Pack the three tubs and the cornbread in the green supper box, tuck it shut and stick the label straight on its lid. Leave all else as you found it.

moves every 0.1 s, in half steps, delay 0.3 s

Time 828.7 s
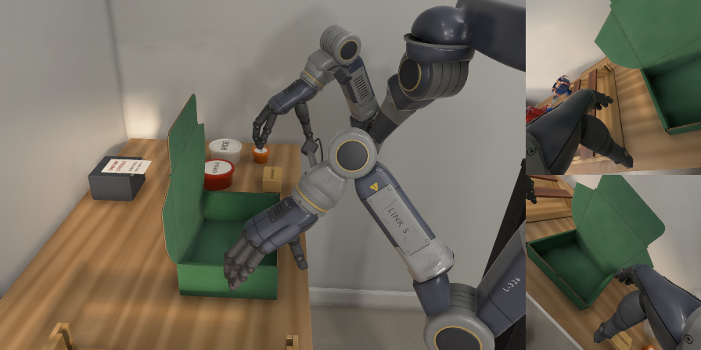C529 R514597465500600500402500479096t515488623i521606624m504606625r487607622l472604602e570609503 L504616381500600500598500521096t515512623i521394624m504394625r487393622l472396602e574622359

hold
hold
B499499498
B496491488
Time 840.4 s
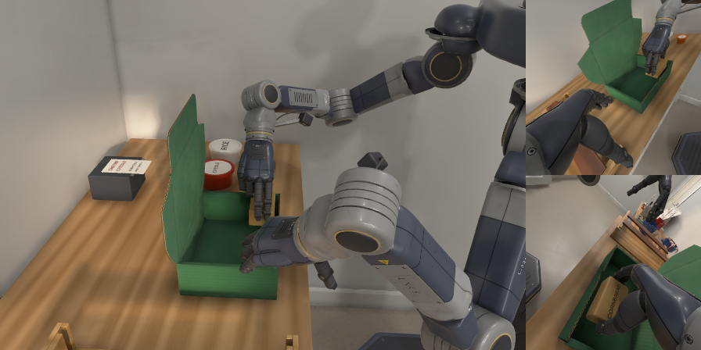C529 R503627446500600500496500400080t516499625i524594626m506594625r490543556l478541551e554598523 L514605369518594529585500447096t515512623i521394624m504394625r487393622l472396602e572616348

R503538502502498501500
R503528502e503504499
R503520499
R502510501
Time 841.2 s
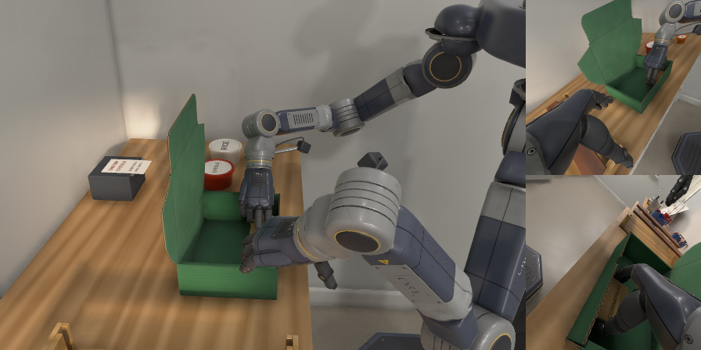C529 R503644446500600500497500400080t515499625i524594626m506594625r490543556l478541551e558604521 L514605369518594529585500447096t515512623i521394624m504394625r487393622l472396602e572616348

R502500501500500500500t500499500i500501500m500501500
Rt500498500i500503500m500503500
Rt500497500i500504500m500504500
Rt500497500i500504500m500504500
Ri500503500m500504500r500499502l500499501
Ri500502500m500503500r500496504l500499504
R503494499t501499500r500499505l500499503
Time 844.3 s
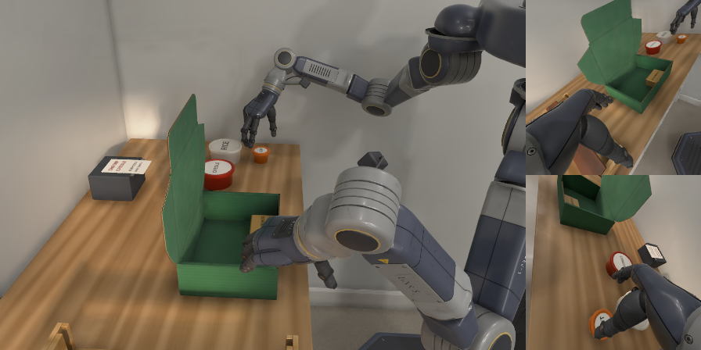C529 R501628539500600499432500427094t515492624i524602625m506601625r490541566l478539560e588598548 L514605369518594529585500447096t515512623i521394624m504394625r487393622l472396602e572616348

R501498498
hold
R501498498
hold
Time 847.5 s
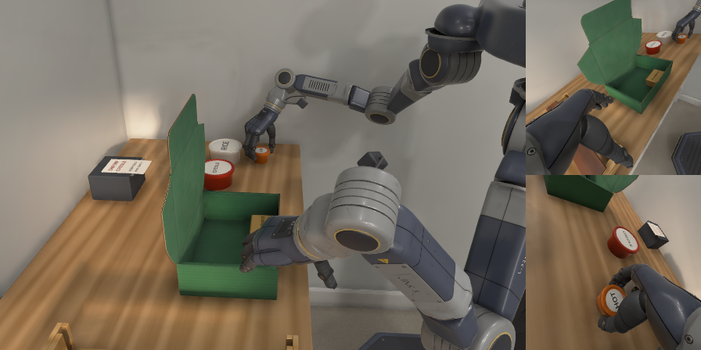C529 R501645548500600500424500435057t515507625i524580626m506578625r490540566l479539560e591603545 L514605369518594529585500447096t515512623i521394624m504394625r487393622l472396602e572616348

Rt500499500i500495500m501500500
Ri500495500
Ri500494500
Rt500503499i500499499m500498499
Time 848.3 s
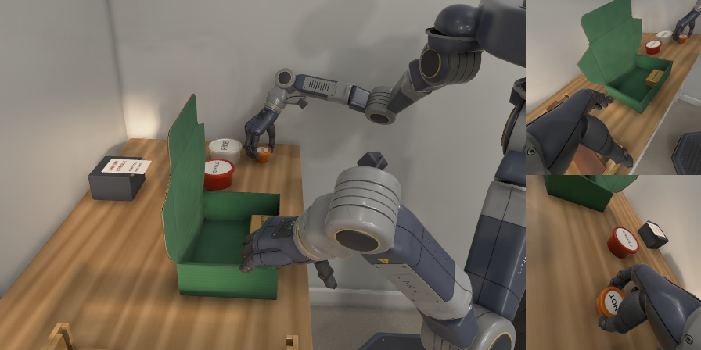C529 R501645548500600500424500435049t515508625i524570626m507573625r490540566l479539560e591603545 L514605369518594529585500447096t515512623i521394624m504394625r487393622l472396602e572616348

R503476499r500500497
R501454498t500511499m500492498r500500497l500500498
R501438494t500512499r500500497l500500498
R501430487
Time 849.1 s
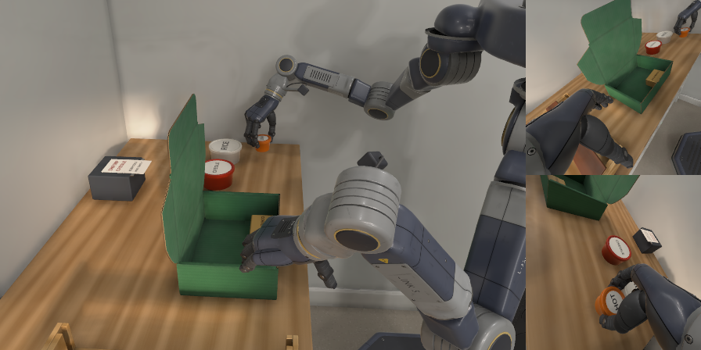C529 R501635547500600500424500435044t515512624i524569626m507571626r491540559l479540554e590600547 L514605369518594529585500447096t515512623i521394624m504394625r487393622l472396602e572616348

R503490394500480500500e484510488
R503492394500480500500e481506489
R505492395498480499500t501512499r500502499e475506487
R505492395498480499500e470506484
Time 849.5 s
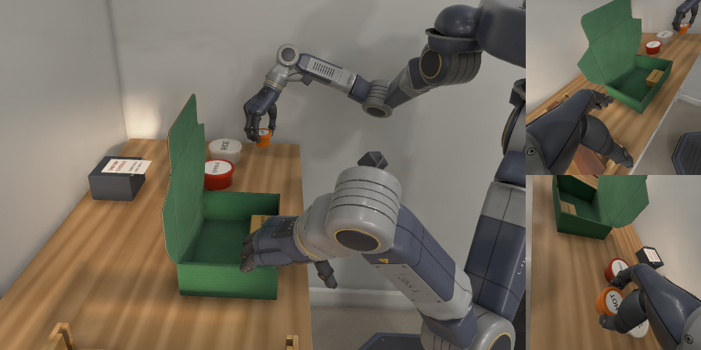C529 R501623529500600500430500428044t515512624i524569626m507571626r490541557l479541552e588599547 L514605369518594529585500447096t515512623i521394624m504394625r487393622l472396602e572616348

R503490394499482502500e465502484
R503490394499482502500e461498483
R505492395500480500500e456496480
R505490395500480500500e451496477
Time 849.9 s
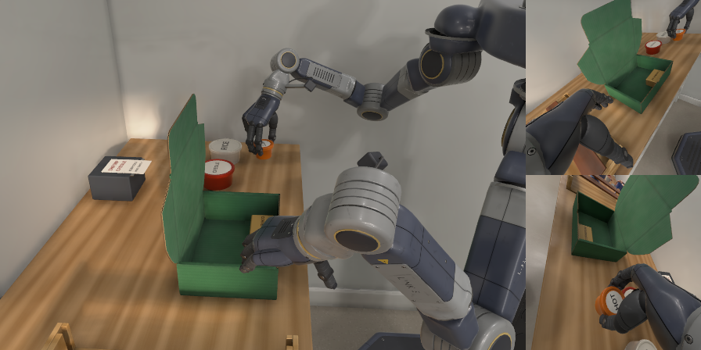C529 R502622506500600500442500418043t515512624i524569626m507571626r490543556l478542551e583601544 L514605369518594529585500447096t515512623i521394624m504394625r487393622l472396602e572616348

R502492396498486499500e451496473
R501496395498492499500e450496470
R500498397499496502500e451494465
R500500397e451494461
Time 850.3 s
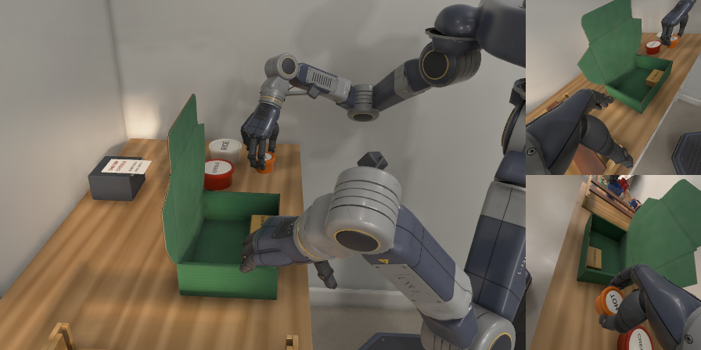C529 R503620482500600501455501411043t515512624i524569626m507571626r490543556l478542551e573600540 L514605369518594529585500447096t515512623i521394624m504394625r487393622l472396602e572616348

R498500396
R498502396
R498500396
R499500398e450484444
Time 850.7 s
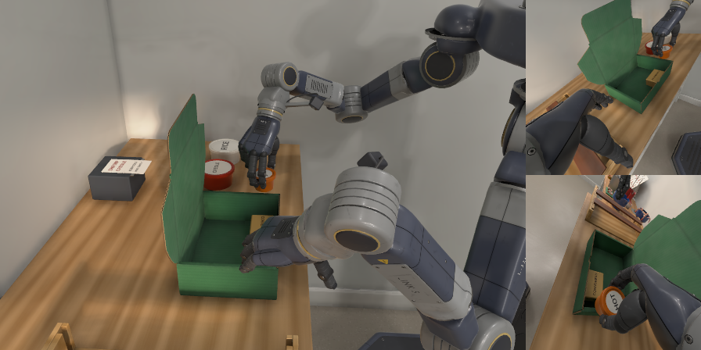C529 R503620459500600500459500409043t515512624i524569626m507571626r490543556l478542551e562599532 L514605369518594529585500447096t515512623i521394624m504394625r487393622l472396602e572616348

R496506406e456484445
R498514419
R498526442
R496534465
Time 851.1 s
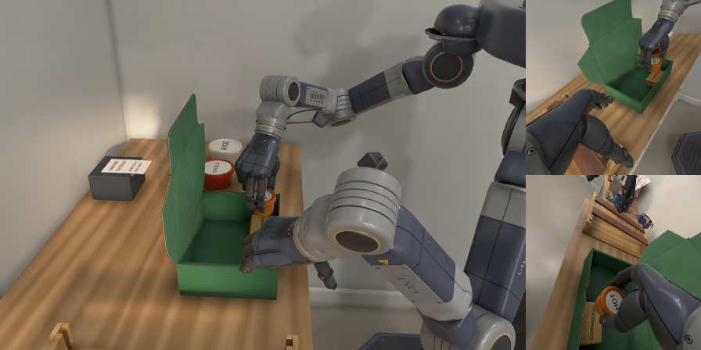C529 R502620436500600500459500409043t515512624i524569626m507571626r490543556l478542551e551596520 L514605369518594529585500447096t515512623i521394624m504394625r487393622l472396602e572616348

R498524485
hold
hold
R503498502
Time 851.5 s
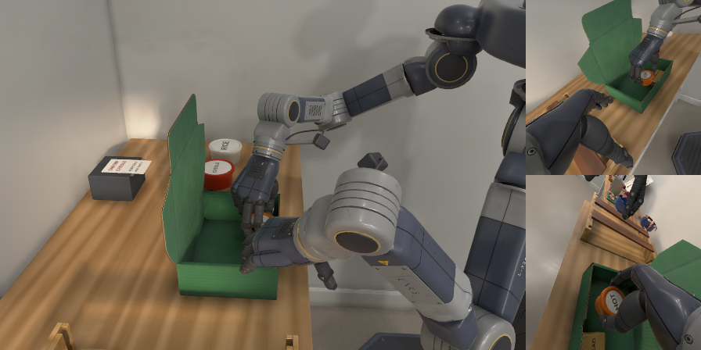C529 R501625422500600500459500409043t515512624i524569626m507571626r490543556l478542551e547596510 L514605369518594529585500447096t515512623i521394624m504394625r487393622l472396602e572616348

hold
hold
hold
R502498504
hold
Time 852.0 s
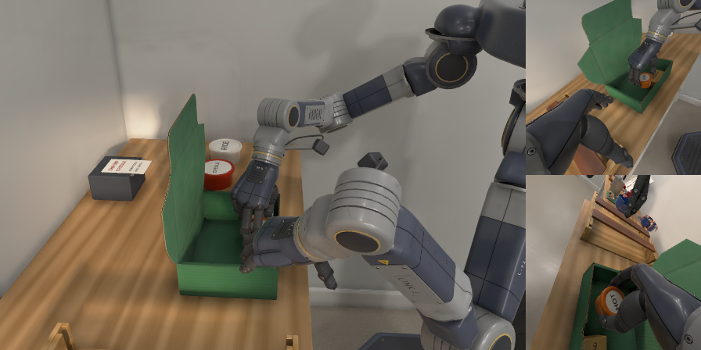C529 R501627421500600500459500409043t515512624i524569626m507571626r490543556l478542551e547597510 L514605369518594529585500447096t515512623i521394624m504394625r487393622l472396602e572616348

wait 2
R501518498
R499540495
R499550497
R502548501
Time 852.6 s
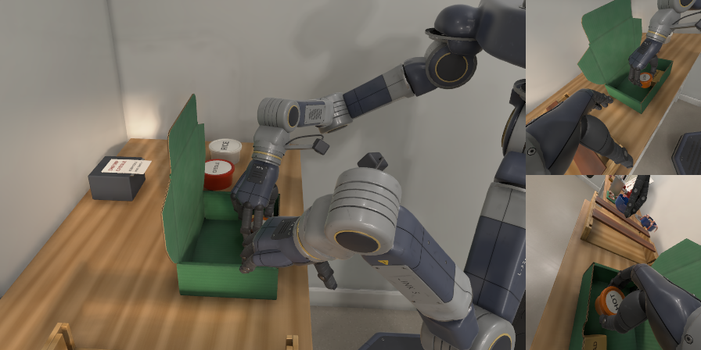C529 R501627421500600500459500409043t515512624i524569626m507571626r490543556l478542551e547597510 L514605369518594529585500447096t515512623i521394624m504394625r487393622l472396602e572616348

R502544501e510512499
R502538501
R503530502m500492496
R503522502
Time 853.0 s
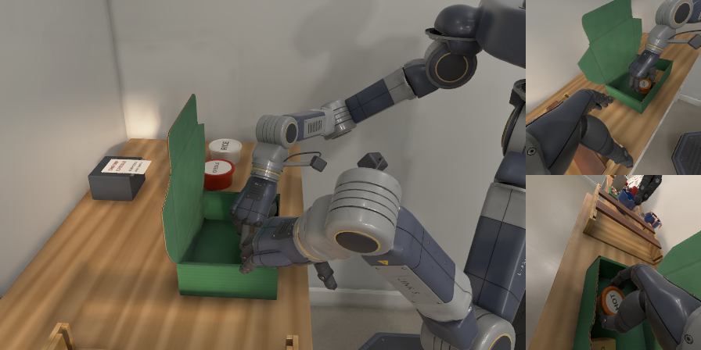C529 R500637420500600500459500409043t515512624i524569626m507571626r490543556l478542551e550601509 L514605369518594529585500447096t515512623i521394624m504394625r487393622l472396602e572616348

R501510503
hold
hold
R502502501
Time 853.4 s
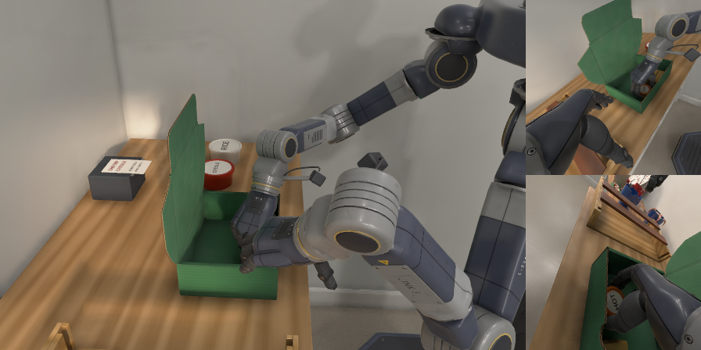C529 R501644420500600500459500409043t515511624i524569625m507571625r490543556l478542551e552604509 L514605369518594529585500447096t515512623i521394624m504394625r487393622l472396602e572616348

Rt500509500i499496499m499495499
Rt500503500i500499500m500498500
R502500501t500499500i500501500m500501500
Rt500498500i500502500m500502500
Rt500498500i500503500m500503500
Rt500497500i500504500m500504500
Rt500489500i500518500m500515500r500498504l500499504
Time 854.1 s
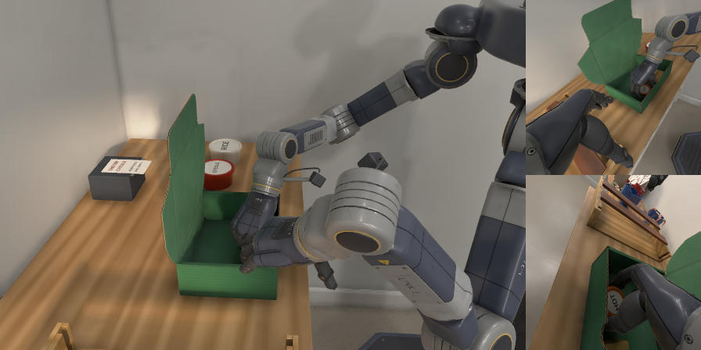C529 R501645420500600500459500409047t515509624i524570626m507572625r490543556l478542551e552604509 L514605369518594529585500447096t515512623i521394624m504394625r487393622l472396602e572616348

Rt500492500r500499503l500499503
Rt500498500r500498506l501498505
Rt500504500m500504501r500499504l500500503
Rr500500504l500500503
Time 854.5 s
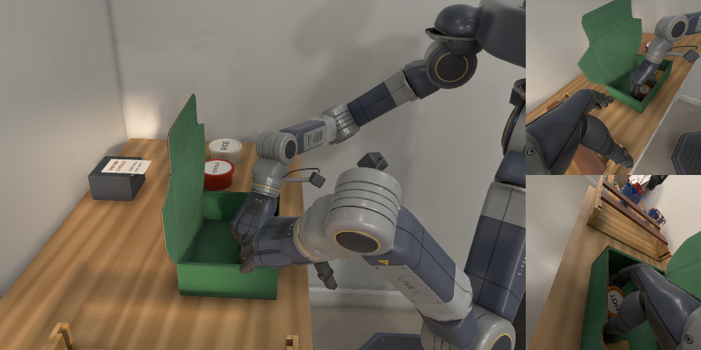C529 R501645420500600500459500409059t515504624i524577626m507578625r490542557l478541552e552604509 L514605369518594529585500447096t515512623i521394624m504394625r487393622l472396602e572616348

Rt500503500m500501500r500500502l500500503
Rr500500502l500500502
R501496503r500500502
R501494503r500500502l501500501
R502480501
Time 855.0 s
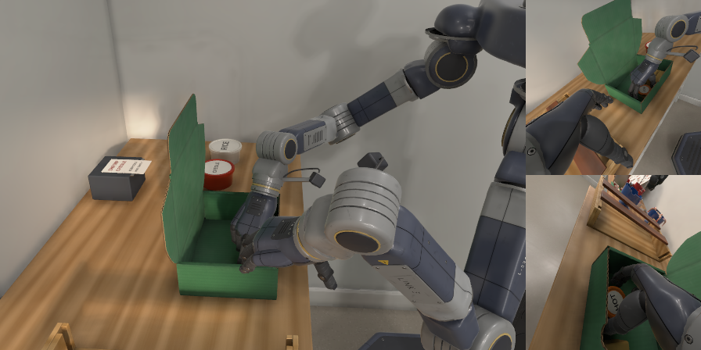C529 R501645420500600500459500409071t515503624i524589626m507589626r490541563l478540557e552604509 L514605369518594529585500447096t515512623i521394624m504394625r487393622l472396602e572616348

R502462501r500499501
R502444501l500499500
R502432504
R500424523500504500500e482468517
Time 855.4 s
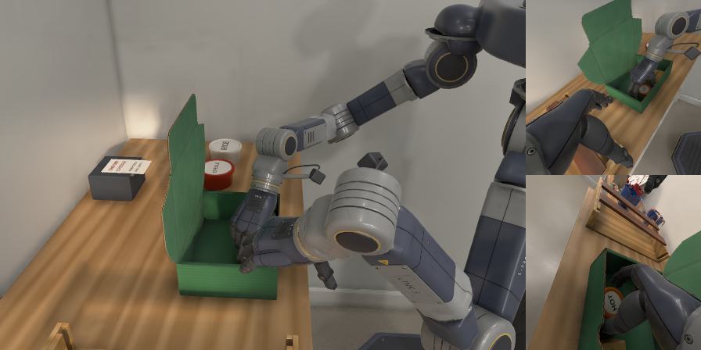C529 R500642420500600500459500409070t515504624i524589626m507589625r490541566l479540559e551603509 L514605369518594529585500447096t515512623i521394624m504394625r487393622l472396602e572616348

R497424547500508500500
R494452579500514500500
R492484603500520500500
R490500613501522498500e545512560
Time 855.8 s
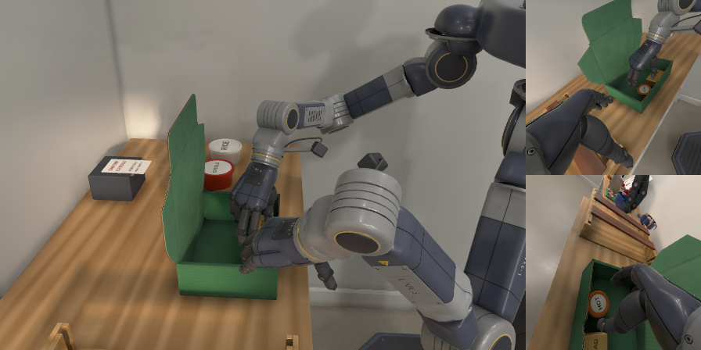C529 R500627424500600500457500410070t515504624i524589626m507589625r490540566l479539559e548598511 L514605369518594529585500447096t515512623i521394624m504394625r487393622l472396602e572616348

R490500613501520498500e547508557
R489500610500520500500e550510549
R489500610500520500500e548510544
R489500610500520500500e546506540
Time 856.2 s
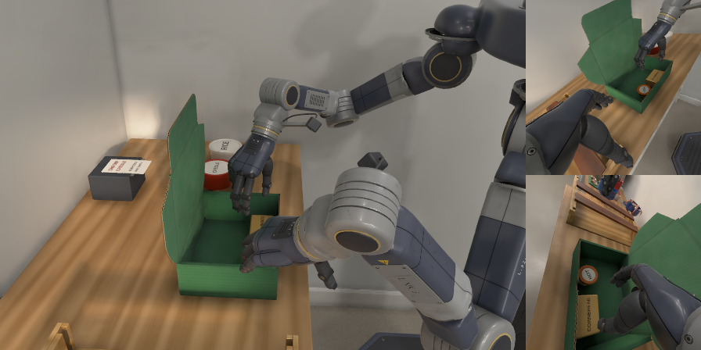C529 R497623446500600500444500417070t515504624i524589626m507589625r490540566l479539559e555598523 L514605369518594529585500447096t515512623i521394624m504394625r487393622l472396602e572616348

R489498610500522500500
R489498610501522498500
R487500609501520498500
R474506604502522501500
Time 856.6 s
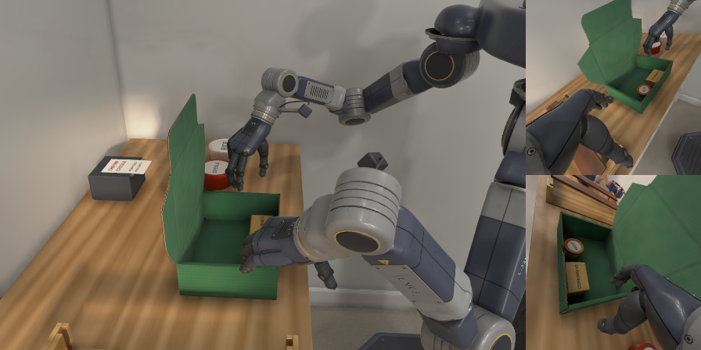C529 R495623467500600499433499426070t515504624i524589626m507589625r490540566l479539559e566601534 L514605369518594529585500447096t515512623i521394624m504394625r487393622l472396602e572616348

R457512598502522501500e507488516
R443516590500520500500e489480510
R435518580500520500500e476478502
R442516565502518501500
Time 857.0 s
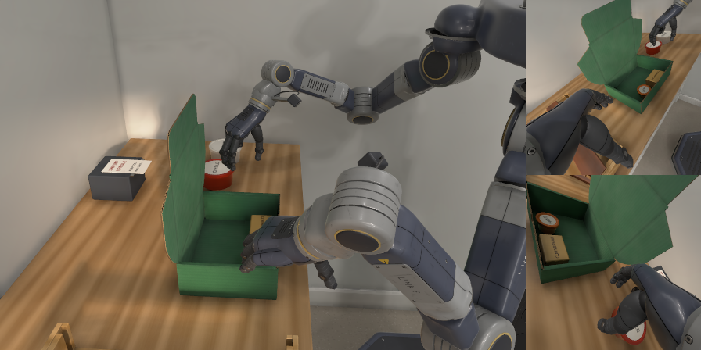C529 R489624494500600500420500440070t515504624i524589626m507589625r490540566l479539559e574602539 L514605369518594529585500447096t515512623i521394624m504394625r487393622l472396602e572616348

R455512550502514501500
R477506526
R496500507502502501500
R501498498
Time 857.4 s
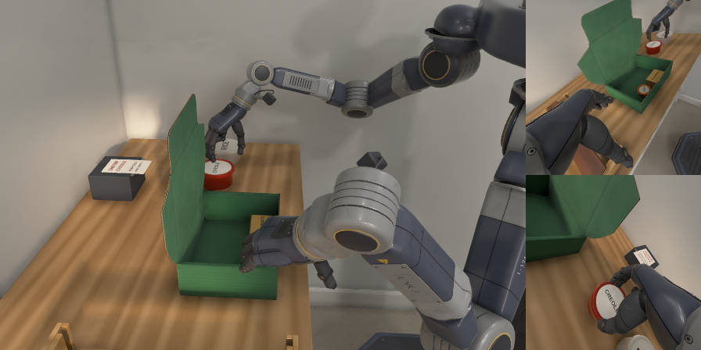C529 R475628511501600500412500452070t515504624i524589626m507589625r490540566l479539559e570597540 L514605369518594529585500447096t515512623i521394624m504394625r487393622l472396602e572616348

hold
hold
hold
hold
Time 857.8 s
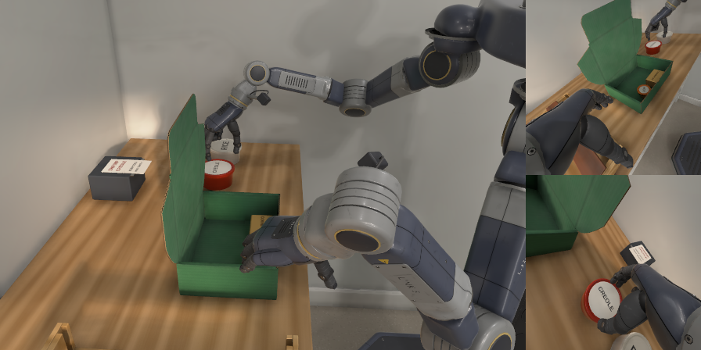C529 R473628513500600500411500453070t515504624i524589626m507589625r490540566l479539559e569596540 L514605369518594529585500447096t515512623i521394624m504394625r487393622l472396602e572616348

R502498497
hold
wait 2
Rt502501501i497498500m498506500r500498499l501499499
Ri498506499
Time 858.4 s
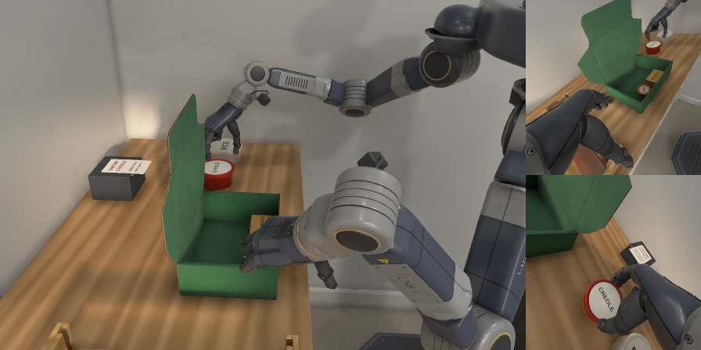C529 R473628513500600500411500453070t515504624i524589626m507589625r490540566l479539559e569596540 L514605369518594529585500447096t515512623i521394624m504394625r487393622l472396602e572616348

Rt501500501i499506499m498506500r500498499l501499499
Rt500498501m499506500r500498499l501499500
Rt500497500i500506499m500506499r500498499l501499500
Rt500495500m500506500r500498499
Rt499494499i500505499m500506499r500498500l501499501
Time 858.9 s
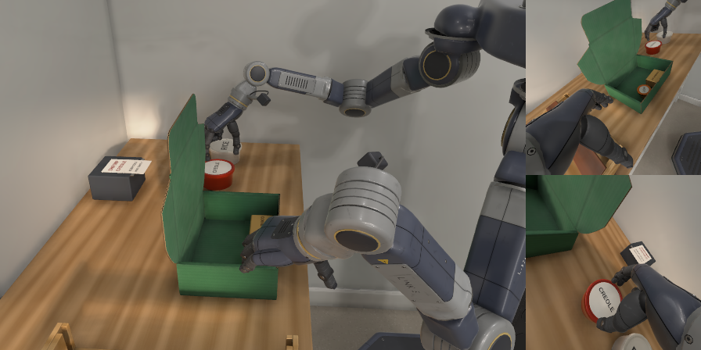C529 R473628512500600500412500453074t517505625i522593625m505595625r490538565l479538558e569596540 L514605369518594529585500447096t515512623i521394624m504394625r487393622l472396602e572616348

Ri501505499m500506500
Rt499495499i501505499m500506499r500499501
Ri501505499m500506499r500499501l501499501
Ri500505499m500506499r500499501
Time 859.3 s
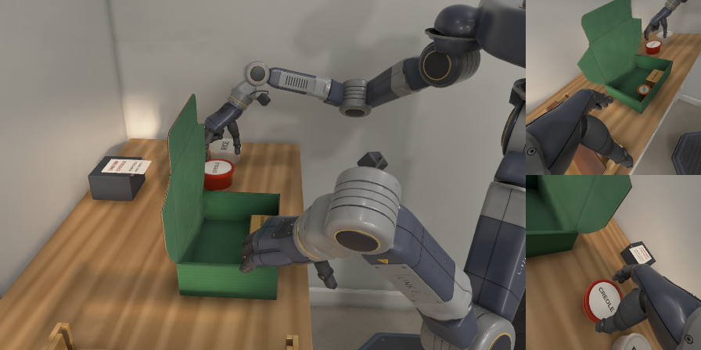C529 R473628513500600500412500453086t516500626i522599624m504603625r491535565l480537558e569596540 L514605369518594529585500447096t515512623i521394624m504394625r487393622l472396602e572616348

Rt500498500i500505498m500506499r500499501
R502502501t500495499i500507497m500508498l501499502
R502516501t500495499i500507497m500508498r500499500
R503530499i501507497m500507498
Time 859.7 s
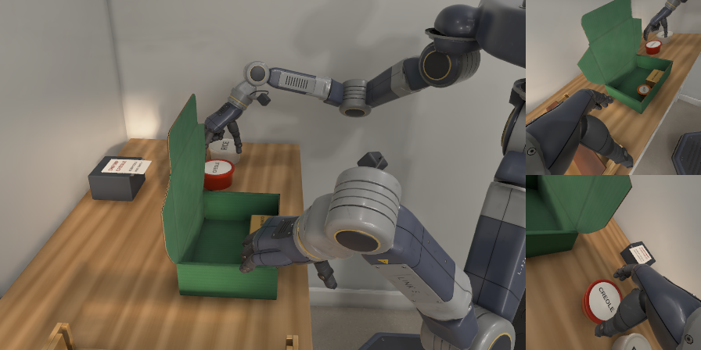C529 R473628513500600500412500453096t515495625i523606623m504611624r491534567l480535560e569596540 L514605369518594529585500447096t515512623i521394624m504394625r487393622l472396602e572616348

R504538500i501507497m500505499l501500501
R503540502i501507497m500504499
R502536501i500507496m500503499l501500501
R503530499i500507496m500503499
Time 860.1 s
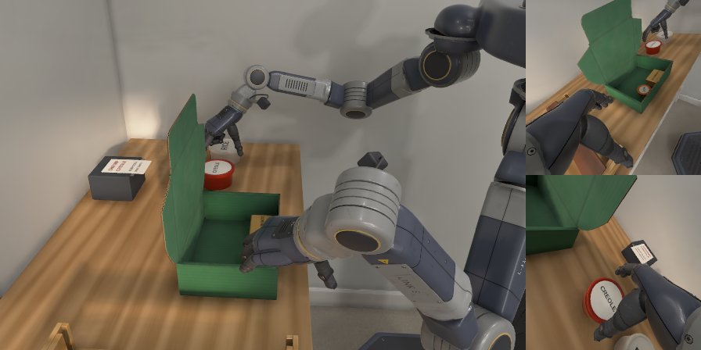C529 R473631513500600500412500453096t515490624i523613619m504619622r491533568l481534561e569598539 L514605369518594529585500447096t515512623i521394624m504394625r487393622l472396602e572616348

R503516499m500503499
hold
R502498501i500502499m500502500
Ri500502499m500502500
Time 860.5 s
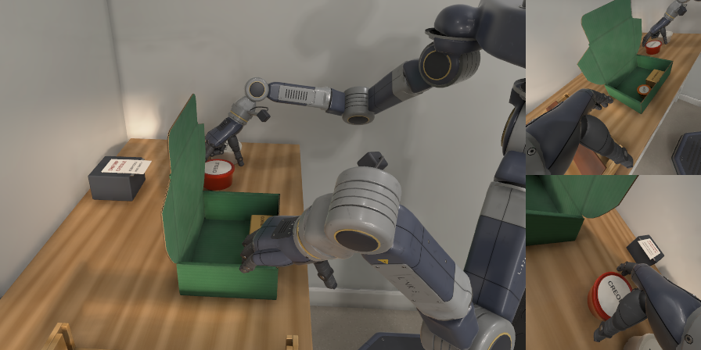C529 R473640513500600500412500453096t515489624i524623614m504625620r491533568l481534561e571601537 L514605369518594529585500447096t515512623i521394624m504394625r487393622l472396602e572616348

Ri500502499m500502500
Ri500503498m500502499
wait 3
Rt498501500m500492504
R502498501t497511502
Rt497520503m500492503
Rt499519503m500494503
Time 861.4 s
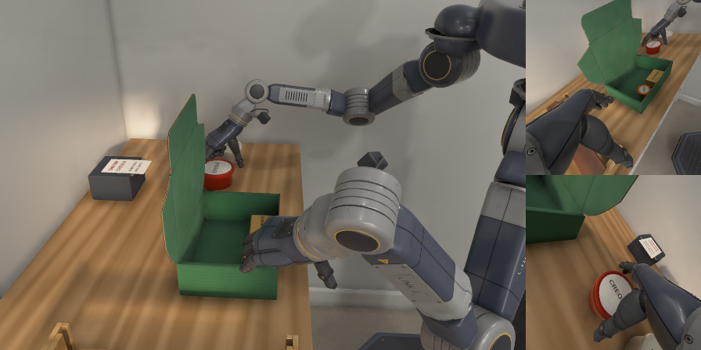C529 R473641513500600500412500453096t515489624i524630610m504630619r491533568l481534561e571602537 L514605369518594529585500447096t515512623i521394624m504394625r487393622l472396602e572616348

R503498499t501519501m500493502
Rt501519500m499492503
Rt502519500
Rt502519499
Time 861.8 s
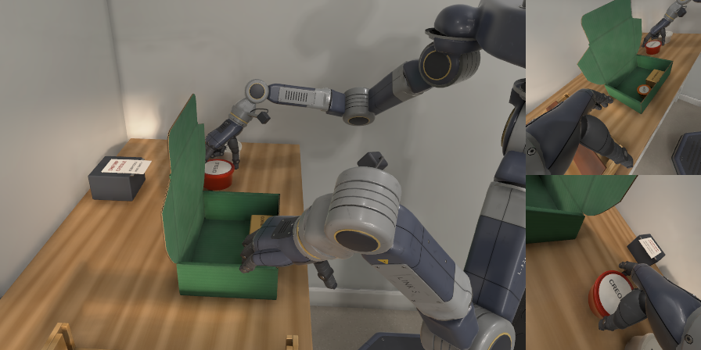C529 R473641513500600500412500453096t512506627i524630610m504622623r491533568l481534561e571601537 L514605369518594529585500447096t515512623i521394624m504394625r487393622l472396602e572616348

Rt502519499
hold
Rt500515499m502486505
hold
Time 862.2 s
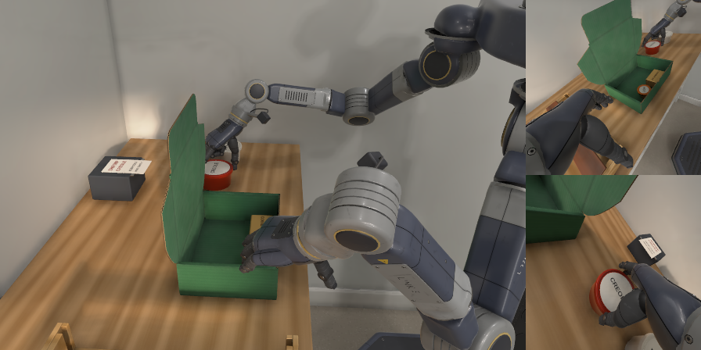C529 R473641513500600500412501453096t515512627i524630610m502626621r491533568l481534561e571601537 L514605369518594529585500447096t515512623i521394624m504394625r487393622l472396602e572616348

R503494499
R503476499
R500456500e493480512
R501440498e491472515
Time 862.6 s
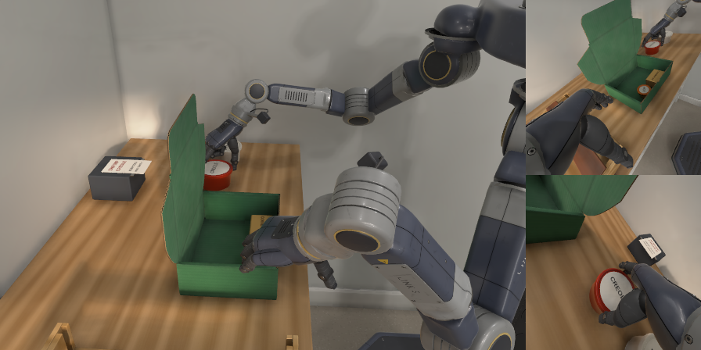C529 R473641513500600500412501453096t516513627i524630610m503627621r491533568l481534561e571601537 L514605369518594529585500447096t515512623i521394624m504394625r487393622l472396602e572616348

R504430493
R514422481499496502500
R529424464499488502500
R547444446500480500500
